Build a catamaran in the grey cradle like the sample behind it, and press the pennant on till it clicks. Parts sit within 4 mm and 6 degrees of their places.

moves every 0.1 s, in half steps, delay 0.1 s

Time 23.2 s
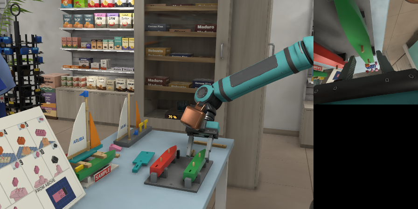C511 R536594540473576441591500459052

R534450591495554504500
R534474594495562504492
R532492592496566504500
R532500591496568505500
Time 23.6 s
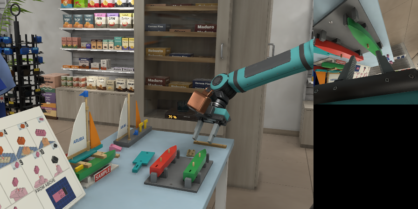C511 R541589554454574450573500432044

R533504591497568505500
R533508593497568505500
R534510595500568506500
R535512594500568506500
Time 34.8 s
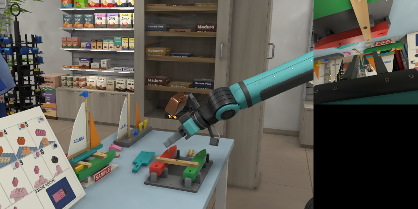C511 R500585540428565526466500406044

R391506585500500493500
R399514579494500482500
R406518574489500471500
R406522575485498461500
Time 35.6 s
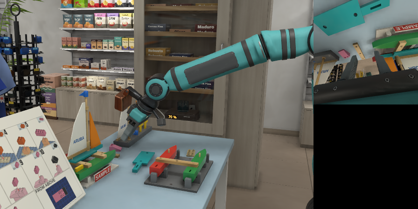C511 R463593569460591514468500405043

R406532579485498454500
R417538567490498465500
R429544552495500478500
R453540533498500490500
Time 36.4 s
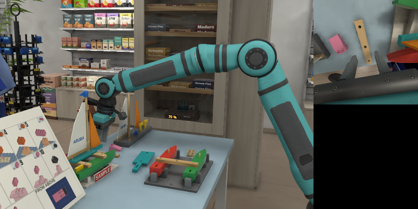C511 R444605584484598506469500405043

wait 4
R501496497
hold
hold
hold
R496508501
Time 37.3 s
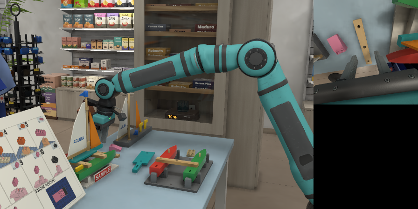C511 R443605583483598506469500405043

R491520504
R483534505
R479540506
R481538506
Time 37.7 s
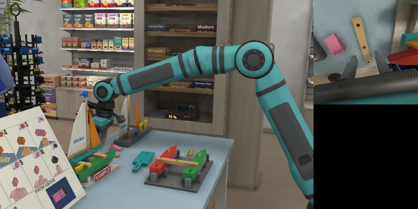C511 R441609584484598506469500405043

R484532504
R490518502
hold
R500498500
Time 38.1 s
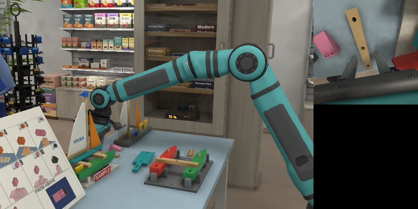C511 R438615585484598506469500405043

R502498499500500500460
R502498499500500500460
R502498499500500500469
hold
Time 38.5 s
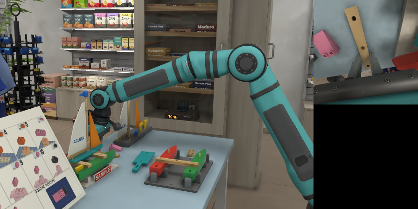C511 R438615585484598506469500405019

R502496499
R502488499
R502476499
R502464499
R501458497
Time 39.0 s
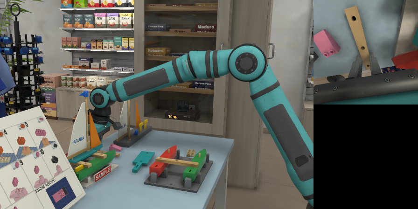C511 R438613585483598506469500405019

R501460497
R501464497
R502476499
hold
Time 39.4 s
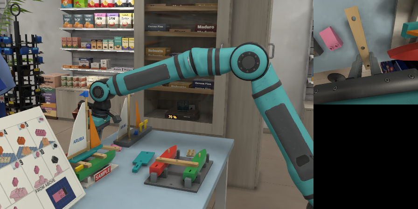C511 R438606585484598506469500405019

hold
hold
R504486499
R511472496
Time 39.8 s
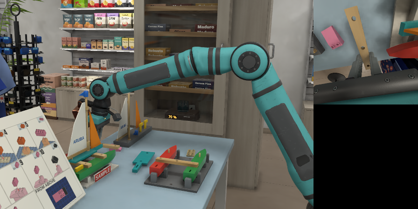C511 R438605585484598506469500405019

R535452484
R562442473
R593440458
R617446449500502500500
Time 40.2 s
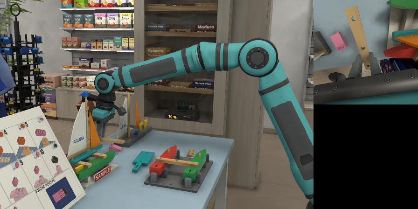C511 R448597581483598506469500405019

R632462443
R639476439
R642490440499502498500
R642496439499504498500
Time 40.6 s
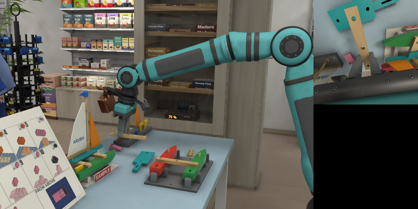C511 R472592571483598506468500405019

R641500439
R641498438
R641496437500502500500
R640492440
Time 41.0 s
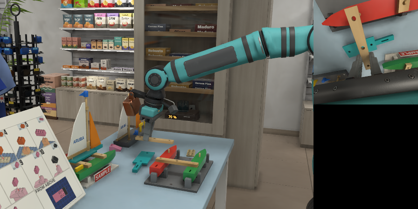C511 R500592559483598506466500406019

R626496445
R607502455499502498500
R568514470
R533522485
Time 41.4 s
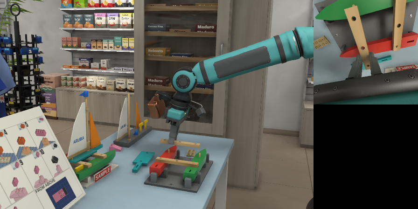C511 R517593551483598507465500406019

R509520496
hold
hold
hold
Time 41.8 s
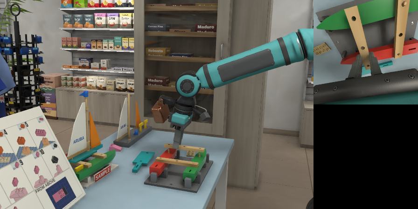C511 R517595551484599506465500406019

hold
R500500500
R500504500498500501500
R500506500
R502508499
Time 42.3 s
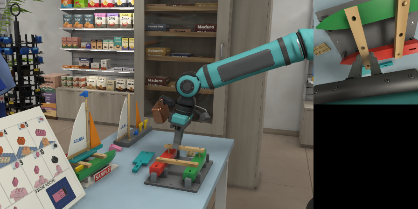C511 R517596551484599506465499406019

R502508499
R502508499
R502508499
R502510499
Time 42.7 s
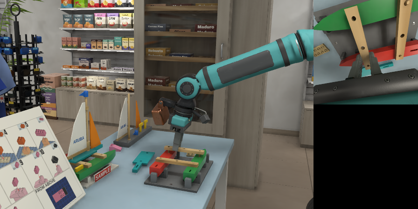C511 R517598551484599505465499406019

R502510499
R503510501
R503508501
R502508499
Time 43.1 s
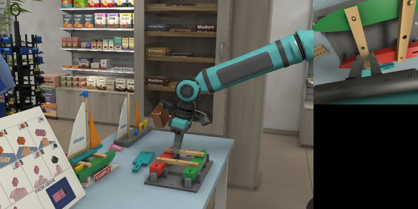C511 R517600551484599505465499406019

hold
hold
R502500499
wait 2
R502498499500500500517
hold
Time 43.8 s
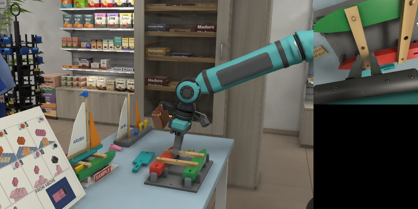C511 R517601551484599506465500406019

hold
hold
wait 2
R505488498
R511474495
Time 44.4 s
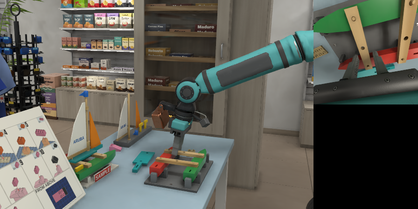C511 R517601551484599506465500406036

R516450493501506502500
R516432493502512505500
R497432499504530509500
R471442510507546514500
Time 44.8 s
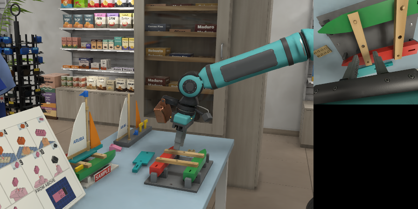C511 R519591550481598508458500409036

R450464517510558517500
R445482518512560518540
R445496518514560517540
R449504518517558514536
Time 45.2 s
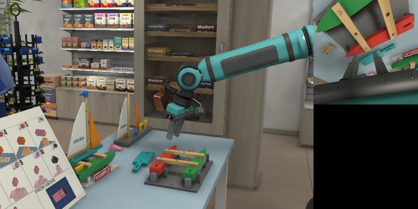C511 R510586553477595522429499430063

R448510518519558512500
R451512519519558512500
R451514518520560510500
R453516517522562510500
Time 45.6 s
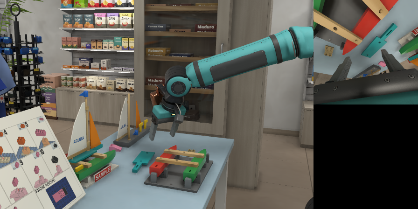C511 R502588556481591538410500456078

R454518517523562506500
R457520516524562503500
R457522514522560501500
R459526513522558500500
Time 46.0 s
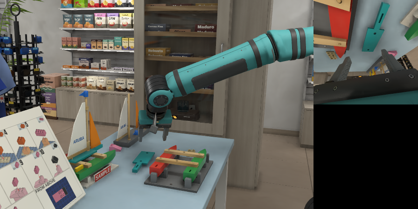C511 R493592559496584555400500493078

R462540517518550499500
R469550523514538498500
R483548523508522499500
R496536520
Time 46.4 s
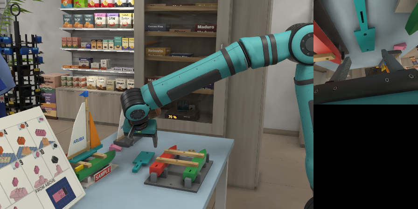C511 R486600562514578562402500521078

R503518510
hold
hold
hold
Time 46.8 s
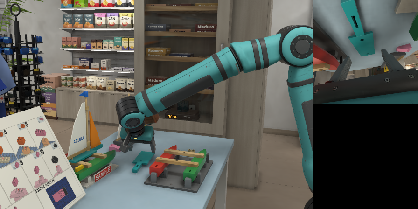C511 R486603564515577562403500523078

R503498501
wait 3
R501498502
hold
hold
R503498501
hold
hold
R503508505
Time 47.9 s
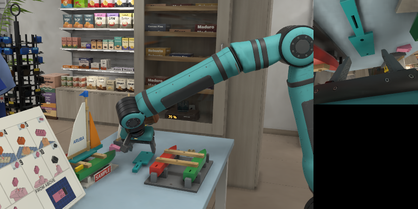C511 R486603565515577562403500523078

R504520512
R507534519
R507540523
R506538521
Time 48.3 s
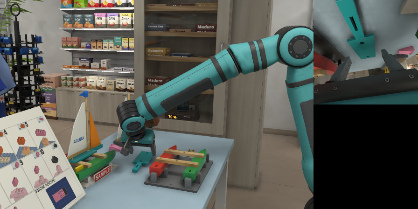C511 R487610568515577562403500523078

R507532519
R505518511
hold
hold
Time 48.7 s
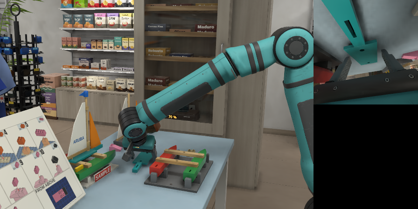C511 R488613570515577562403500523078

R502498499500500500460
R500498500500500500460
R501498502500500500460
hold
R503498501
R502498499500500500460
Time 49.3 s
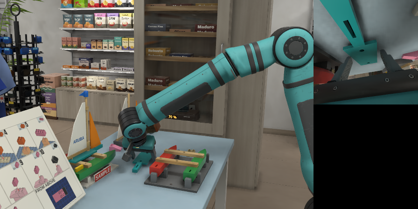C511 R487613570515577562403500523055

R502498499500500500460
R502498499500500500490
R502496499500500500490
R502488499500500500490
R502478499
R503466501
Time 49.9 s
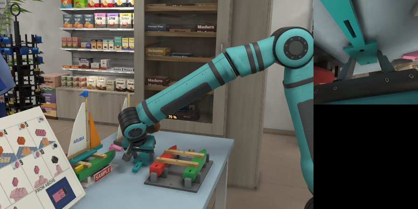C511 R488613570515577562403500523055

R501458502
R501458502
R502466499
R502478499
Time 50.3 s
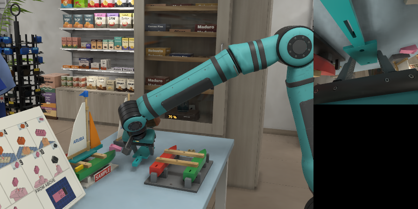C511 R488605570515577562403500523055

hold
hold
hold
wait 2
R502486499
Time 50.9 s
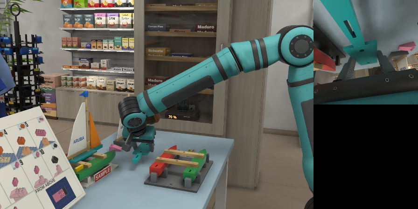C511 R487604570515577562403500523055

R504472498500496500500
R508454494500482500500
R512442492498464501500
R513442490494448501500
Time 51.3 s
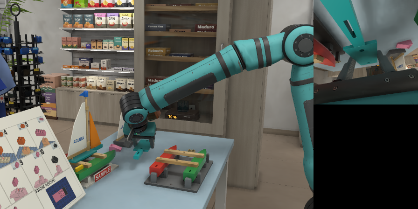C511 R489597569507577563401500510055

R509450490492438501500
R507462488492434500500
R506466487490432500500
R509468483490432497500
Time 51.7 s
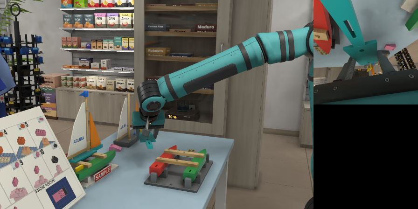C511 R489591567486580558403501475055

R511470482490432498500
R513474480490434497500
R516476479491436495500
R519480479493438495500
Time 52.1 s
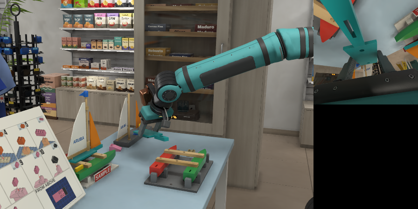C511 R492586563465585541424501434055

R520482479494438495500
R521484478495440497500
R523488477497442498500
R522490477499444499500
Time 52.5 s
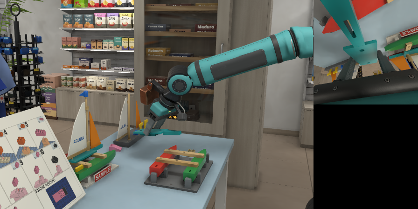C511 R495584559456586524453500412055

R523490478499444498500
R524492478499444498500
R526494477500444500500
R524496477501444502500
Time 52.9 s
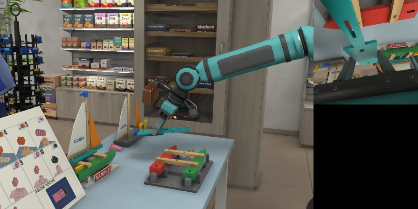C511 R499583556451587509481500402055

R525496475501444502500
R526496476499442504500
R527498474499442506500
R529500475497438508500
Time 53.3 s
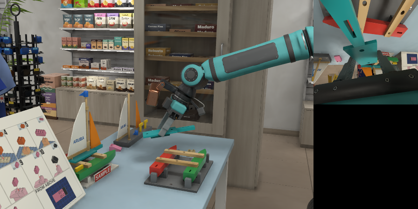C511 R504583551449585489521500402055

R529500473496436508500
R530500472495434508500
R533502471494434509500
R534504472494434509500
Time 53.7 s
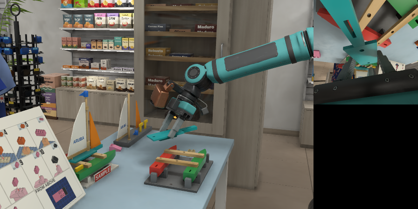C511 R508583547452582470553500415055

R536506473493432508500
R536512471492432507500
R538518472492432505500
R542534472493438502500
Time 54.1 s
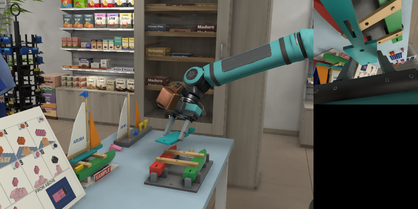C511 R515586541467578447585501448055

R540546475494448500500
R529548482497466500500
R517540492
R508524497
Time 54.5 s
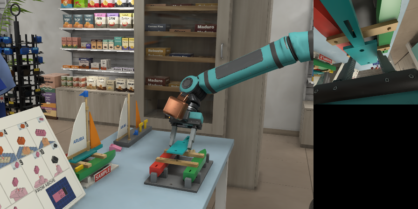C511 R520594538478577440594500465055

hold
hold
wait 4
R501498497
hold
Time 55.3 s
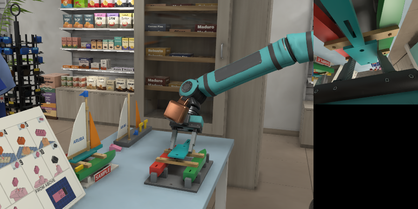C511 R520595538478577440594500466055

hold
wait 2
R502500499
R502502499498500501500
R502506499
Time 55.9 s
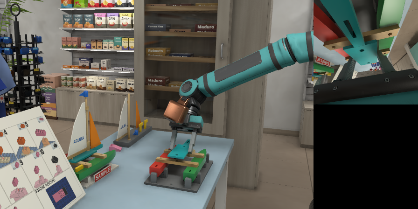C511 R520595538478577440594500466055

R500508500
R502512499
R502512499
R503512501
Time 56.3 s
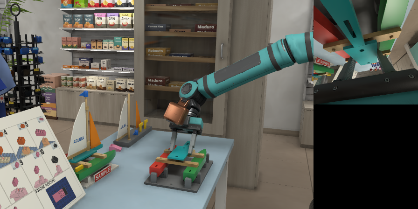C511 R520597538478577440594500466055

R501510502
R500506500
R502502499
R502500499500500500500
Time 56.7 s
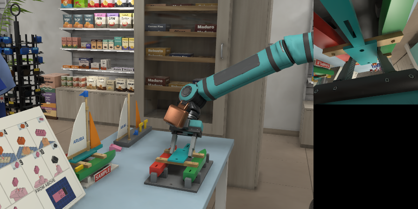C511 R520599538478577440594500465055

hold
hold
R502500499500500500517
R502498499
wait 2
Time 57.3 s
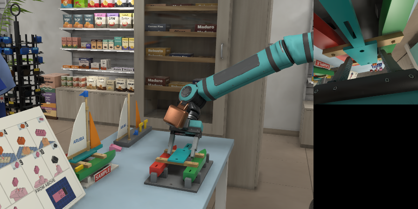C511 R520599538478577440594500466072

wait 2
R502490503
R504478509
R508460519
R510442522
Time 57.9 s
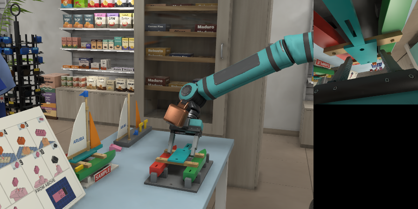C511 R520596540478577440594500465072

R509430518
R507426510
R504440502
R501458497
